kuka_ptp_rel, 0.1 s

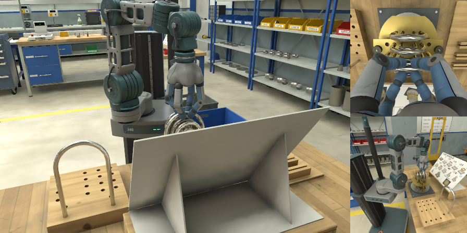R joints 6 -56 -5 109 0 76 -18, 421 211 245, 0 0 -100, 39 92 0, 17, tips 0 -19 157, 19 0 157, 0 17 157, -18 0 157. Torso joints 578. Base. Camera 1240 204 561, -93 -3 -37, -2 100 -2

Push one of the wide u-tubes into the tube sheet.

GRIP(23.9)
SET_middle({middle_x 0.0, middle_y 1.6, middle_z -0.7})
